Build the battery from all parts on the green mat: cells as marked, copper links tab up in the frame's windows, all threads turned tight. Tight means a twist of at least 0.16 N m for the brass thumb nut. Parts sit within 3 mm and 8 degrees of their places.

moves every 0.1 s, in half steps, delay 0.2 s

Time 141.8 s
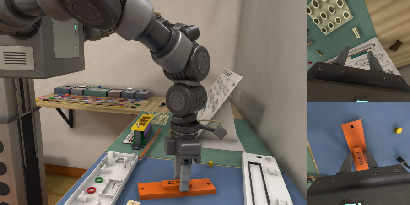C514 R523584369500600500517500401035e481480341 L548556520500600500578500563055e499467550

hold
hold
R500500500500500500494
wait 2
R500482500
R498458502500502500500
R496424508500506500500
R491402520500514500500
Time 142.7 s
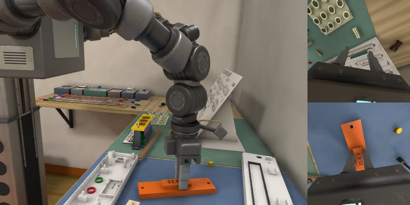C514 R524583369500600500517500401024e481480341 L548556520500600500578500563055e499467550

R484398547500530500500
R475408571500548500500
R466436595500564502500e515466529
R462460612500574502500e528478547
R459484620500580502500
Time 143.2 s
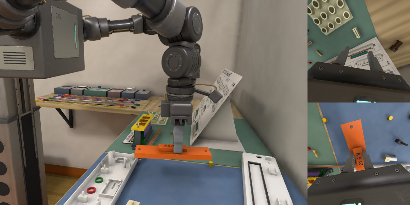C514 R519561381501600500488500401024e480467341 L548556520500600500578500563055e499467550

R457494622500582500500e539496565
R457500622500582500500e541492578
R455498622502584500500e539492585
R455498622502584500500e538502589
R457500622502584500500e534496599
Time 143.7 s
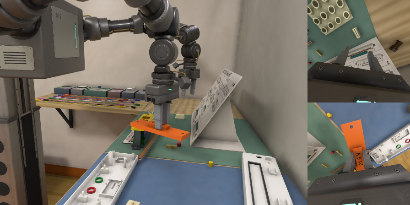C514 R509559409500600500430500429024e489465357 L548556520500600500578500563055e499467550

R459500622500582500500e532492609
R459498620500584502500e526494611
R457500616502580502500e520508607
R460502606502574500500e512500602
R469502581502556500500e505492584
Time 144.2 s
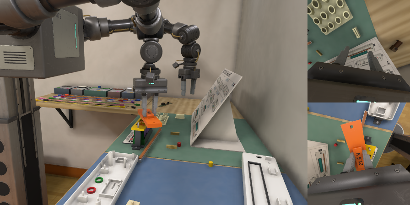C514 R499559437500600500401500488024e496465382 L548556520500600500578500563055e499467550

R480504555500540500500e502492558
R491504526e501500528
R496502508500508500500e500502510
hold
hold
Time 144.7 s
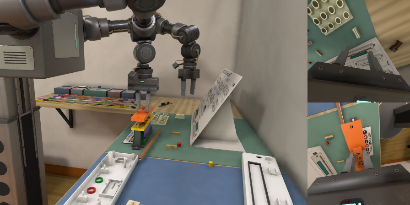C514 R495560450500600500401500517024e497464395 L548556520500600500578500563055e499467550

hold
R500504500
R500510500
R500514500502500500500
R500514500
R500518500
